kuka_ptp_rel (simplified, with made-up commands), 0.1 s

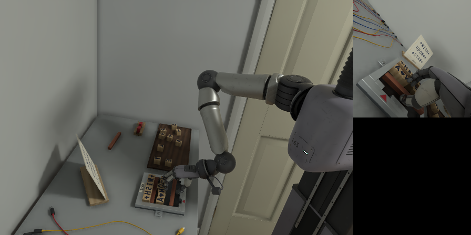R joints 81 49 46 127 -1 89 -50, 414 -161 833, 31 -12 -94, 88 -33 33, 31, tips 13 18 105, 20 61 106, 5 61 105, -8 33 54. Torso joints 822. Base. Camera 681 500 1495, -30 -82 -48, -95 27 14

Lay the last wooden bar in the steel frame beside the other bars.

PTP_REL {A1 0.47, A2 0.00, A3 0.13, A4 -1.06, A5 0.48, A6 -1.28, A7 -0.25}
GRIP(37.2)
SET_thumb({thumb_x -0.1, thumb_y -1.3, thumb_z 0.0})
SET_index({index_x 0.0, index_y 1.4, index_z 0.0})
SET_middle({middle_x 0.0, middle_y 1.3, middle_z 0.0})
